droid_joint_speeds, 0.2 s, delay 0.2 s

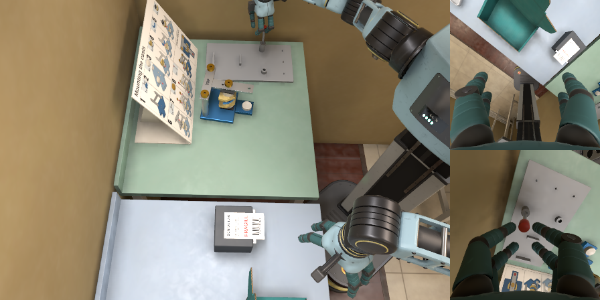R joints -52 35 77 80 -122 94 48, 34 -699 133, 0 0 -100, 34 94 0, 24, tips 19 -21 130, 19 19 130, -19 19 130, -19 -18 130. L joints 109 13 -94 70 -73 96 -33, 519 32 386, 0 0 -100, 0 -100 0, 112, tips 19 66 131, 19 -66 131, -19 -66 131, -19 66 131. Torso joints 852. Camera 799 17 1139, -31 -35 -88, -78 63 2

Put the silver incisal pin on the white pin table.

[0.00, 0.00, 0.00, -0.01, 0.00, 0.00, 0.00, 0.80, 0.000, 0.036, -0.001, 0.000, -0.034, -0.002, 0.000, -0.034, -0.002, 0.000, 0.036, -0.002, 0.00, -0.01, 0.00, -0.01, 0.00, 0.00, 0.00, 0.00, 0.000, 0.000, 0.000, 0.000, 0.000, 0.000, 0.000, 0.000, 0.000, 0.000, 0.000, 0.000, 0.000]
